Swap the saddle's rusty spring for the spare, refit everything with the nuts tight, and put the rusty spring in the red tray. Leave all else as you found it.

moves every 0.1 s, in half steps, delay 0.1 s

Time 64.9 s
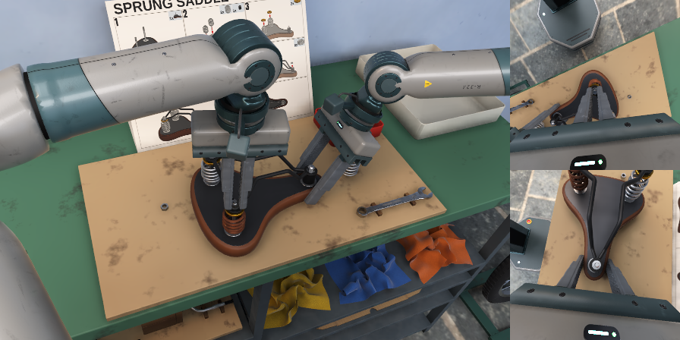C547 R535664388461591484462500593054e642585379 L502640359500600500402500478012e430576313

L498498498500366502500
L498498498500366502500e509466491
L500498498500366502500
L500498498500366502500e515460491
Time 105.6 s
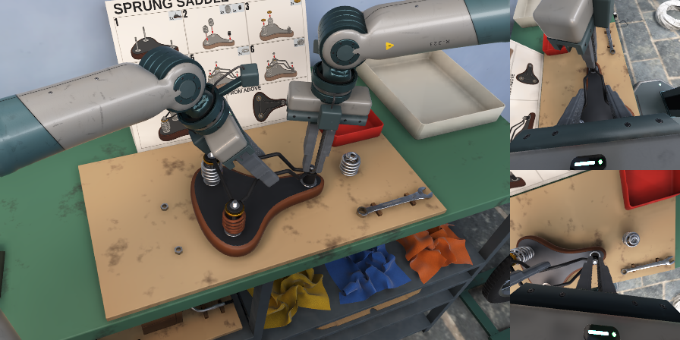C547 R537648389500600500600500508012e619559375 L515642380554582521538499407050e419585306

R500498498500366500500
R500498498500366500500
R500498498500366500500e503534514
R500498498500364500500
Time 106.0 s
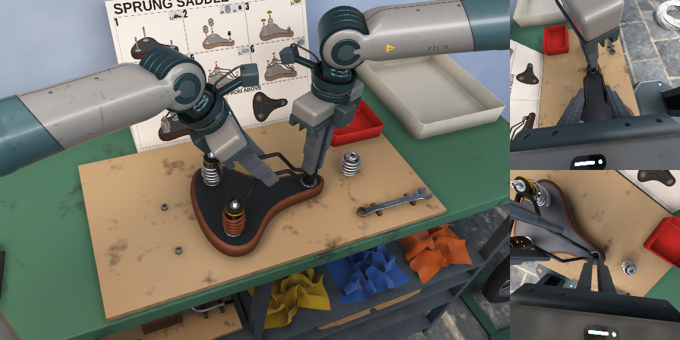C547 R537648389500600500564500577012e620565378 L515642380554582521538499407050e419585306

R500498498500364500500
R500498498500366500500e501532512
R500498498500366500500
R500498498500366500500
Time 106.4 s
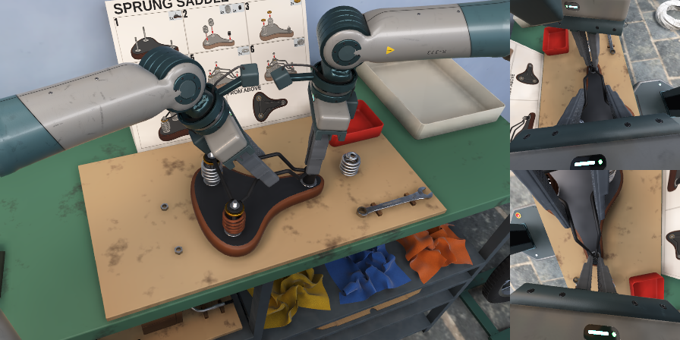C547 R537648389500600500489500599012e621570380 L515642380554582521538499407050e419585306

R500498498500366500500e499528510
R500498498500366500500
R500498498500364500500
R500498498500364500500e499530510
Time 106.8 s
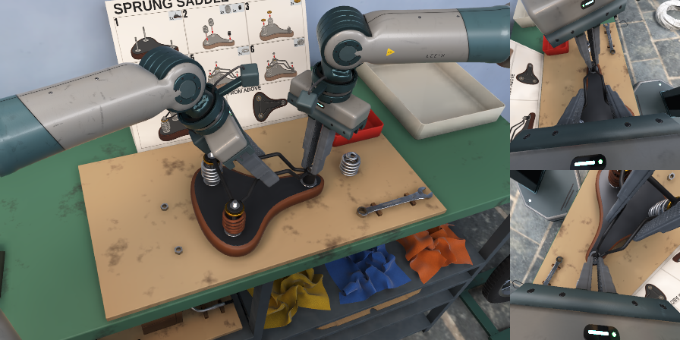C547 R537648389500600500421500561012e622575381 L515642380554582521538499407050e419585306

R500498498500366500500
R500498498500366500500e495524508
R500498498500366500500
R500498498500366500500e498522506
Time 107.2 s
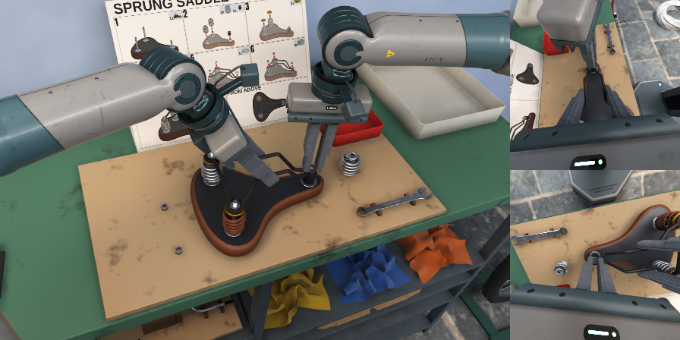C547 R537648389500600500403500475012e622580383 L515642380554582521538499407050e419585306

R500498498500366500500
R500498498500388500500
R500498498500432500500
hold
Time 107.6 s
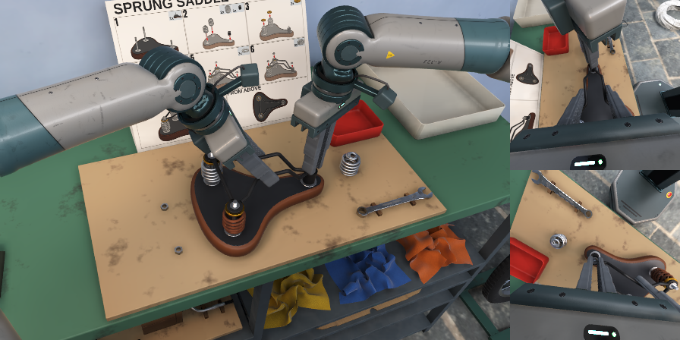C547 R537648389500600500440500420012e622584384 L515642380554582521538499407050e419585306

R500498498500492500500
hold
hold
R500498498500500500510
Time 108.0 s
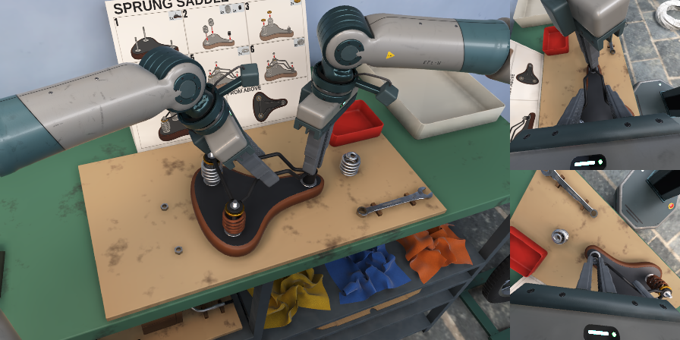C547 R537648389500600500443500418012e622584384 L515642380554582521538499407050e419585306

R500498498500500500508
hold
hold
R500498498500508500500
R500498498500544500500e496488498
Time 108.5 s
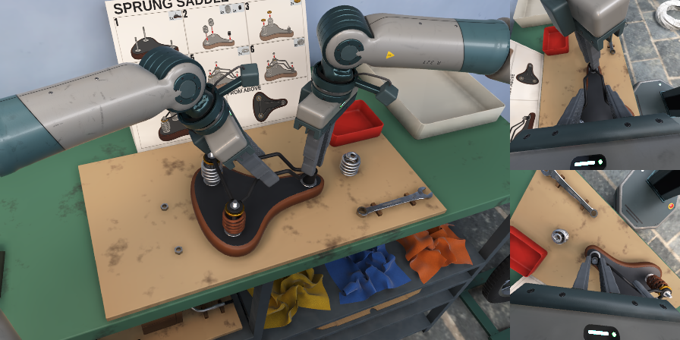C547 R537648389500600500443500418020e622584384 L515642380554582521538499407050e419585306

R500498498500588500500
R500498498500618500500
R502500498500630500500
R502498498500634500500e496482496
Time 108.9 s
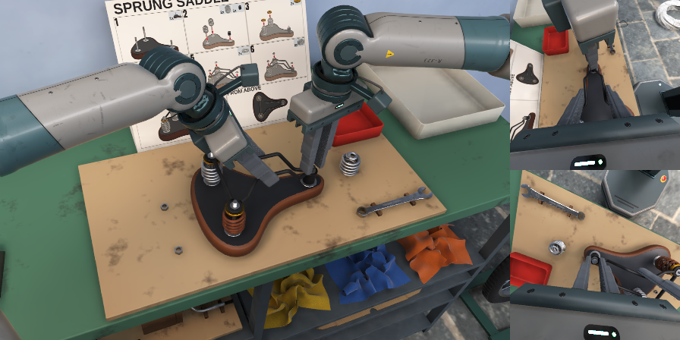C547 R537648389500600500410500456020e622581383 L515642380554582521538499407050e419585306

R500498498500636500500
R500498498500636500500e494474494
R500498498500634500500
R500496498500634500500
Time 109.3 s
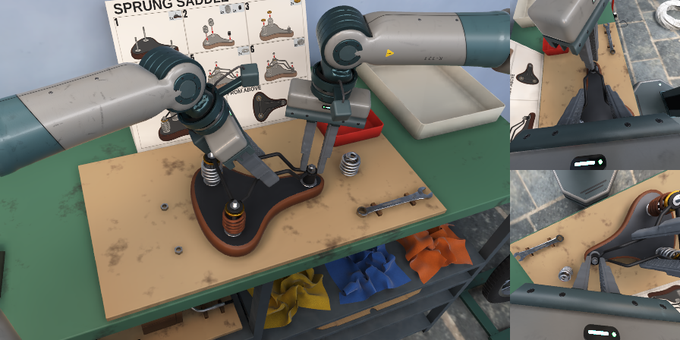C547 R537648389500600500403500525020e622578382 L515642380554582521538499407050e419585306

R502498498500634500500e497476492
R500498498502634500500
R502498498502634500500
R500498498500634500500e495474492
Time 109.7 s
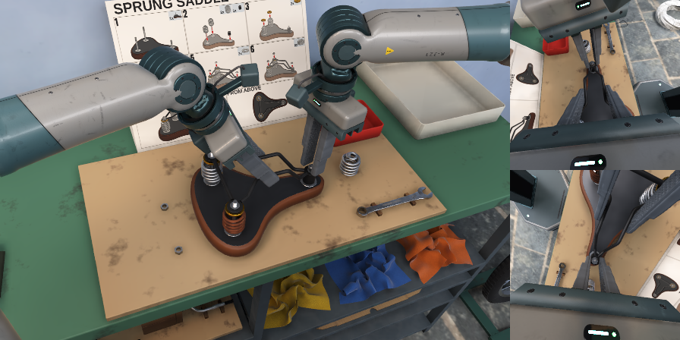C547 R537648389501600500451500587020e621573381 L515642380554582521538499407050e419585306

R500498498500636502500
R500498498500636500500
R500498496500634500500e491472489
R500498498500634500500
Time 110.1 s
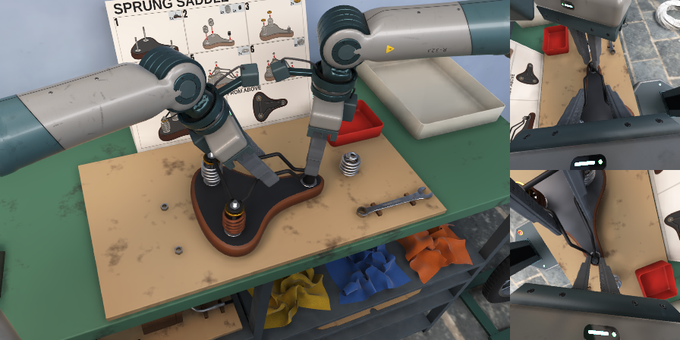C547 R537648389500600500529500596020e621568379 L515642380554582521538499407050e419585306

R500498498502634500500
R502498498502634500500e489468487
R502500498500634500500
R500498498500634500500
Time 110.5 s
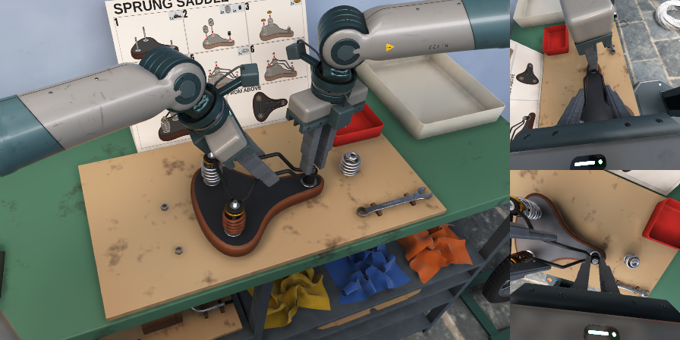C547 R537648389500600500589500545020e620563377 L515642380554582521538499407050e419585306

R500500498500636500500e481464483
R500498498500636500500
R500498498500634500500
R500498498500634500500
